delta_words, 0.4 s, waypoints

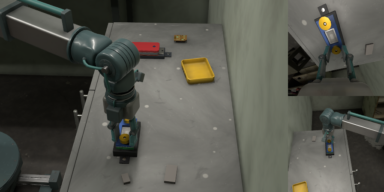R -68 712 694, 0 100 0, 93 0 -37, 33. Base. Camera 1566, -2 64 77, 100 3 0

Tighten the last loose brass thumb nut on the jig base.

R right 0 ccw 61 close 17 B500500500
